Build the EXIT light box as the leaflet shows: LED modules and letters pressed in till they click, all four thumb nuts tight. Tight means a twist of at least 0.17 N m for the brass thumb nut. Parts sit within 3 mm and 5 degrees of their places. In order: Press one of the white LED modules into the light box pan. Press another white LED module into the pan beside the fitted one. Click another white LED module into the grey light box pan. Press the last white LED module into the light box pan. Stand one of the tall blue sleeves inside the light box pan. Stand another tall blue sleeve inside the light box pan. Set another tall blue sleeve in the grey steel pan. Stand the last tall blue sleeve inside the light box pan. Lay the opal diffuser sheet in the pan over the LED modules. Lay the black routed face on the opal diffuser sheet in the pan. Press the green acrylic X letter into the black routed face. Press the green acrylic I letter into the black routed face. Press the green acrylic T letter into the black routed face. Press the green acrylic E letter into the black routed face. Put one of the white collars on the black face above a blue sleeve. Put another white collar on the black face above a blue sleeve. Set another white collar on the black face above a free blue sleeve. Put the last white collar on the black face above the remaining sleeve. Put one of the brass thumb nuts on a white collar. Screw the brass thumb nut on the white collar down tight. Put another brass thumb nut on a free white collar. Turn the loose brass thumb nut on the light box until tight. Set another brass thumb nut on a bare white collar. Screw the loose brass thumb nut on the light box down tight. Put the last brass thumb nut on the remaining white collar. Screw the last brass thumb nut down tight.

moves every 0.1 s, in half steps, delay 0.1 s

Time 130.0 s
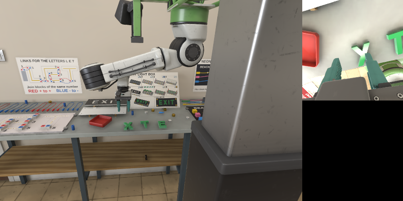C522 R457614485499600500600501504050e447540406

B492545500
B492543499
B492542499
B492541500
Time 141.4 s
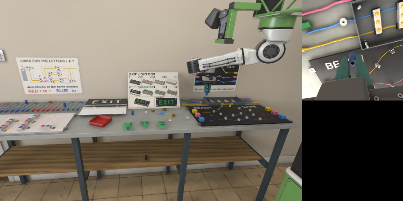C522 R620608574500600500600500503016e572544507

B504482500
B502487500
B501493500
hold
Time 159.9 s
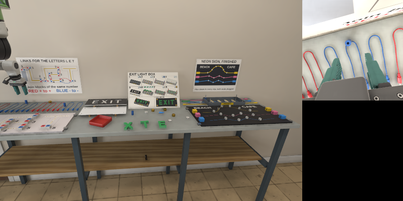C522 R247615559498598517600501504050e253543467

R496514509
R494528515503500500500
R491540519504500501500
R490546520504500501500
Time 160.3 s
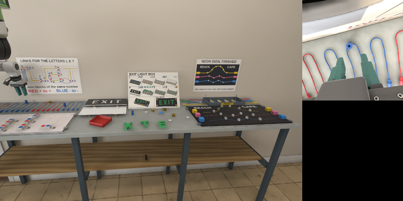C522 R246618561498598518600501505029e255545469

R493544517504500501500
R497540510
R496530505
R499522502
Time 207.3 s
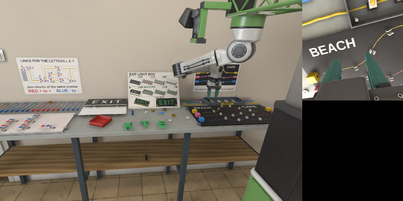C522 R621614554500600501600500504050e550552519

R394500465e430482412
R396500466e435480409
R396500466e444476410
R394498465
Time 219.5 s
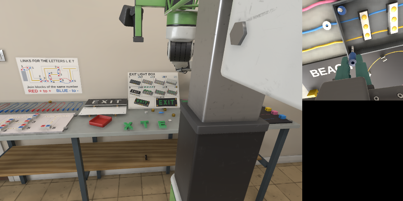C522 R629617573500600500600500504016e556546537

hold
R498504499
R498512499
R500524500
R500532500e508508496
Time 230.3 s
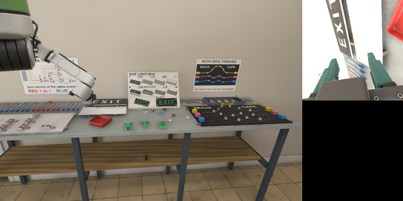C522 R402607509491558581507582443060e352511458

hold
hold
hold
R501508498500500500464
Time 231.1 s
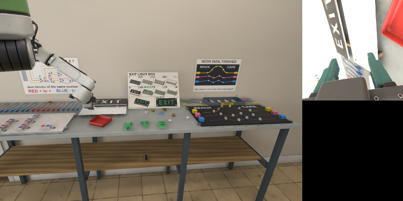C522 R402612509491558581507582443060e351515458

R501558496
R499550502502502501500
R500542507
R499532512500500500500
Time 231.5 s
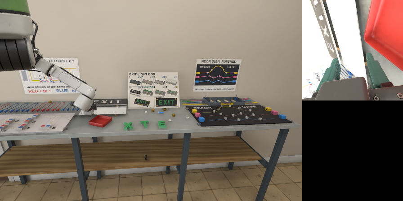C522 R402625508491557582506582443049e351529456

R499526512e496530492
R498520513e489530487
R498514516e491526489
R498510516
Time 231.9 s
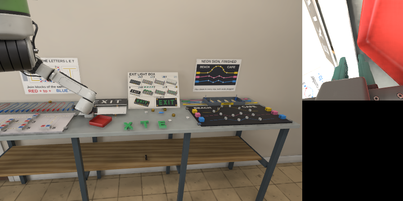C522 R402631511491557582506582443024e350535455

R498510513
R500506510
R500502507
hold
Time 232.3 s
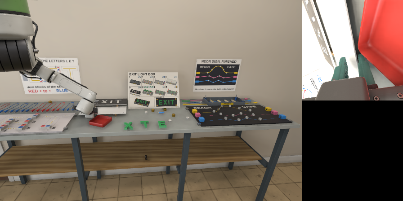C522 R402633514491557582506582443024e350537454

R500500500
R501500498500500500476
hold
hold
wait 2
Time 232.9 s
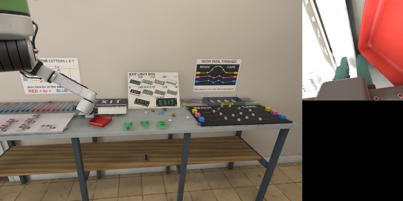C522 R402633514491557582506582443019e351538454

hold
hold
hold
R500498497
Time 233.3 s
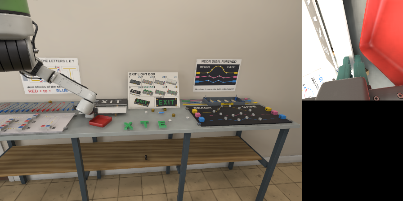C522 R402632514491556583506583445010e351538454

R500490497
R500478497
R498468499494500498500
R499460504
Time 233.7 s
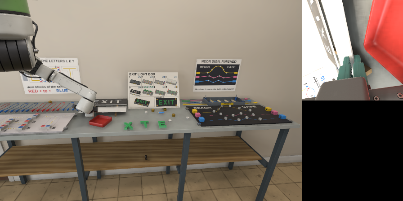C522 R402629515491555583506583445008e350536454

R497456510e495454506
R499454514
R499452514496500499500
R499446512
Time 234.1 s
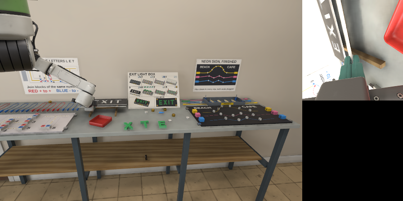C522 R401621516491556582506583444004e348528455

R500438507e493444500
R509434501e498444503
R525442493501500498500
R552458483504500501500
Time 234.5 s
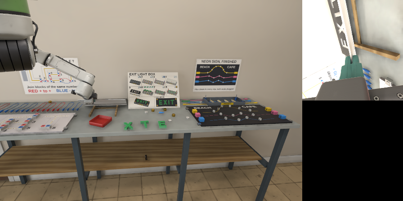C522 R402607518491558581506582443002e347517455

R575472475507500500500e544506527
R594486469507500500500e565524533
R603492466510500500500e576534535
R607496464510500500500e590540533
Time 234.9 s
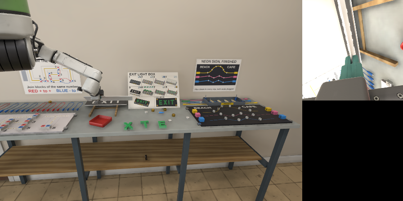C522 R416601514491555583506584445002e356517460

R607496464510500500500e598538529
R607494464509500501500
R609496463509502501500
R609496463510502500500e606534510
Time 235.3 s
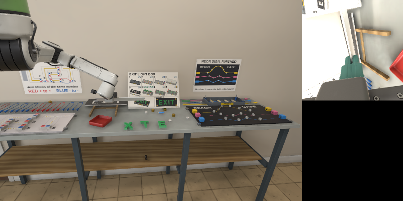C522 R439600506490549587505587451002e376525466

R607496464510500500500e608530504
R609494465510500500500e608530497
R607494464510502500500e606526490
R599496466508502499500e601522484
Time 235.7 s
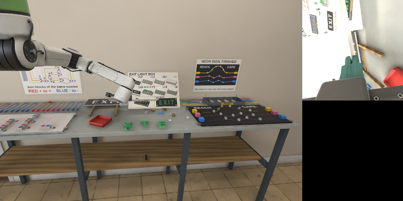C522 R463599499490543590505590457002e399532467

R588496470508502499500
R565496478
R541498485504500501500
R520498492
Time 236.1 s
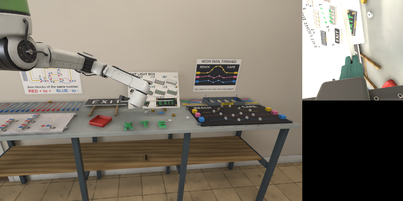C522 R481599493491539592504592462002e417536464

hold
hold
hold
B500499500
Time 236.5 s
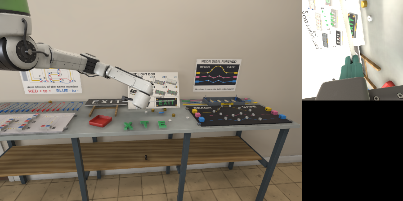C522 R484599492490538592504593462002e420537463

B501495500
B503489500
B505483500
B507477500
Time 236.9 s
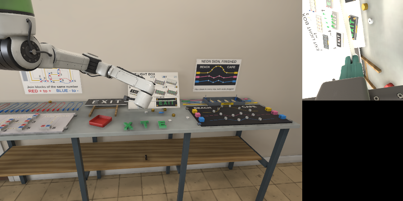C522 R487599493490538592504593462002e423537464

B508472500
B509467500
B511461500
B513456500
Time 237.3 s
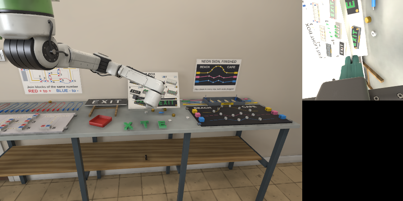C522 R500599498490538592504593462002e434537469

B514452500
B515448500
B516444500
B516441500
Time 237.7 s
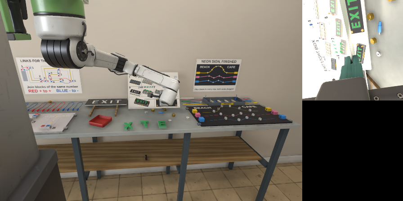C522 R522599507490538592504593462002e455537477

B517438500
B518435500
B519434500
B519433500
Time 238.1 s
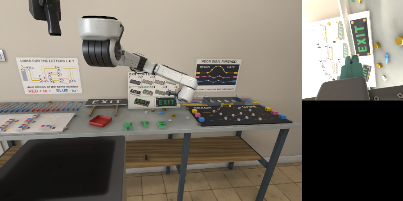C522 R549599518490538592504593462002e482537488

B519432500
B520431500
R500498500 B520431500
B519433500
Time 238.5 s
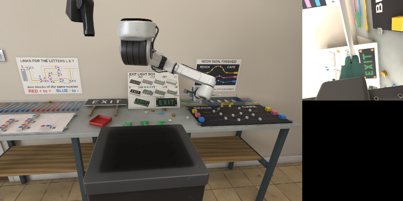C522 R578599530490538592504593462002e511537500

B518434500
B518435500
B518438500
B517441500
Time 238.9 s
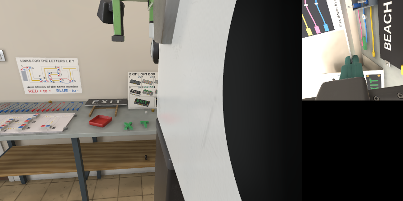C522 R607599542490538592504593462002e540537511

B516444500
B515447500
B514451500
B512456500
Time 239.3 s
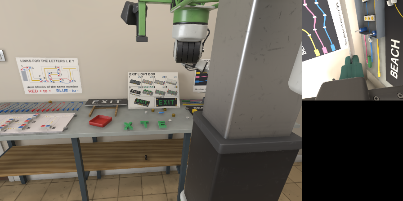C522 R631599551490538592504593462002e564537522

B511461500
B510466500
B508471500
B506476500
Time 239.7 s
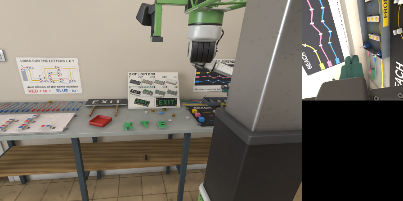C522 R647599558490538592504593462002e581537529

B505482500
B504488500
B502494500
hold
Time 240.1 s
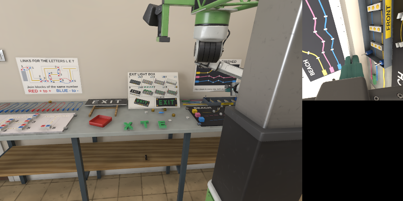C522 R653599561490538592504593462002e590537532

hold
hold
R499498502
R496498512
R494498528
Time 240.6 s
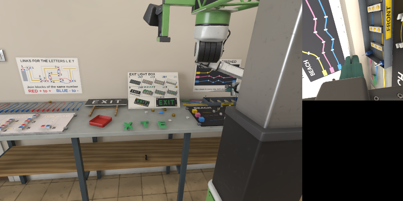C522 R654599561490538592504593462002e590537532

R492498546
R489498559
R490498552
R493498537
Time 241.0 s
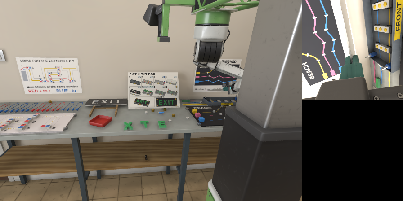C522 R652599570490538592504593462002e586536533

R497498518
R498498506
hold
hold
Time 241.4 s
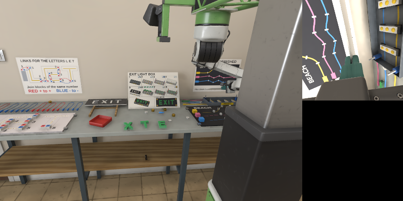C522 R651598575490538592504593462002e584536534

hold
hold
hold
R501498498
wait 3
R500506500e506498499
R501514498
R501524498
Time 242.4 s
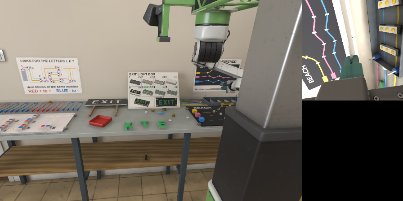C522 R651599575490538592504593462002e585535534

R500534500
R500538500
R501536498
R500528497
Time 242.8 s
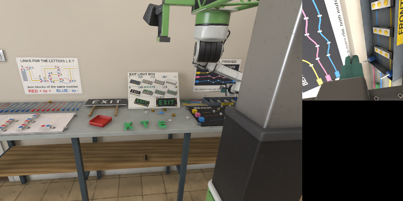C522 R651605575490538592504593463002e586540532

R498518499
R500512500501500498500
R500506500501500498520
hold
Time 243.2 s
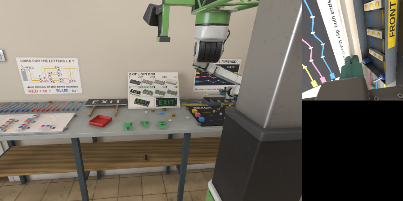C522 R651611575490538592504593463002e587543531

R501500498500500500500
hold
hold
hold
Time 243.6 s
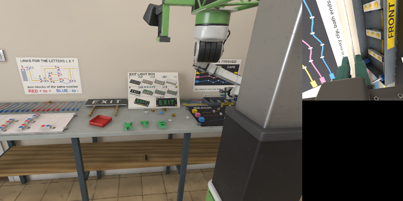C522 R651611574490537592504593463018e587543531

hold
hold
R498504499
R500510497
R501520496
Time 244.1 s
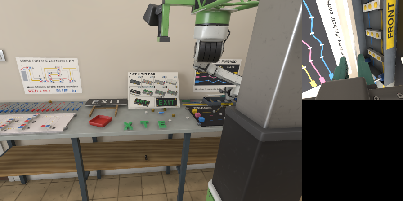C522 R651612574490537592504593463022e587544531

R501526496e510512493
R499528494
R501528496
R501526496
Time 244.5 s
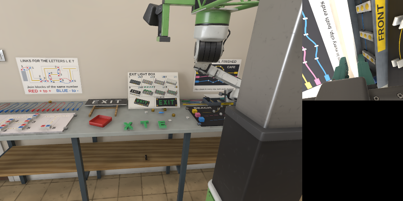C522 R651617574490537592504593463022e589546529

R500520497
R501514496
R501510491
R503504482
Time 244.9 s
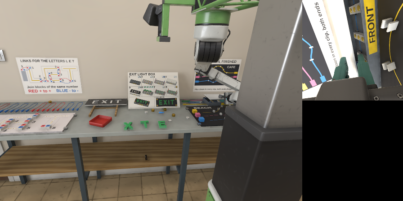C522 R651621573490537592504593463022e590550528

R500498476
R503486472493500500500
R503472472486500499500
R502456477477498498500e480462520
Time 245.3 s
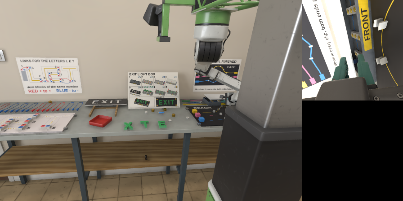C522 R652621568490539591504592461022e589550528

R501448481471496496540
R503454490471488496540
R504468495475478497540
R504480501478472496540
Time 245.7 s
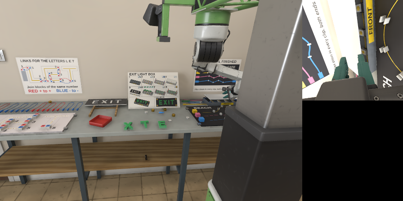C522 R652611564487558580510582443023e585543531

R503486502479470495540
R504488501480468493540
R507488500483468493540
R506486502483468493540
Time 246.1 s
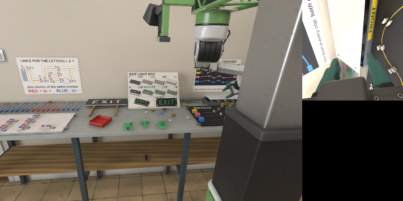C522 R653608564473570566527571436059e589543530

R506486502481468491500
R506488502483468490500
R507488500484470488500e520492497
R509486501485470487500
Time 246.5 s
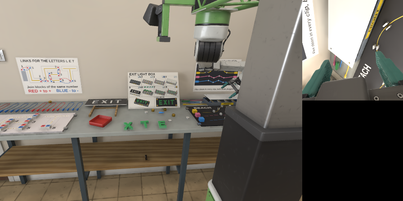C522 R654605565464580548547560436094e594543529

R510484503487468488500
R510488500488468486500
R510488500488468486500
R512486501487468483500
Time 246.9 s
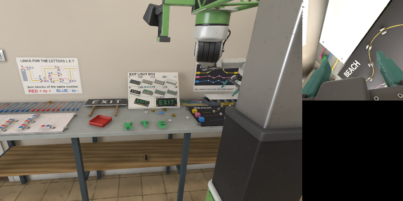C522 R657602565463588531567548444094e598542528

R512484504489470482500
R510486503490470483500
R512486501492468484500
R513486502493468483500
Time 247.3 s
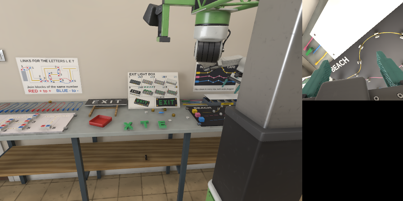C522 R659600566468593517582536456094e599541527

R514486505494468481500
R514486505494468481500
R515484503494470481500
R514484505497470480500
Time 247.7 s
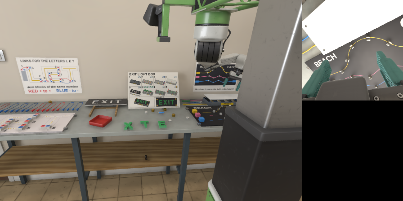C522 R662596566480598505595521478094e600541527

R514484505497468480500
R514484505499468482500
R513486507499472482500e481504506
R511488505501478486500e480504503
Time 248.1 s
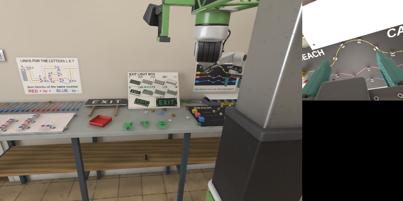C522 R665593567493600500600507501094e597542528

R508490503501484488500e488504503
hold
hold
R500500500500500500500
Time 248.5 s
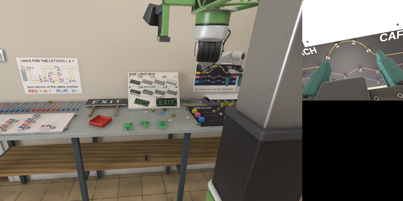C522 R667592568500600500599500510094e594542529

hold
R500502500
R500514500
R500532497
R501556496
R501576496
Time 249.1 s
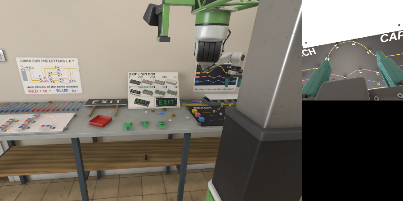C522 R667594568500600500599500511094e594544528

R499584494
R499582494
R501570496
R501558498
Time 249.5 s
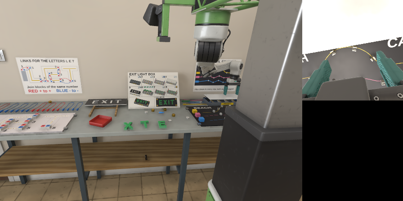C522 R666610567500600500599500511094e595552525

R499546502
R500536503
R501522506
R500512507
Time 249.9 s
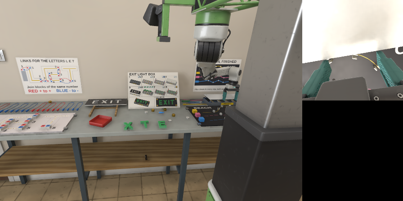C522 R666622567500600500599500511094e597555523

R499502509
R499500509
R500498507
R500498507
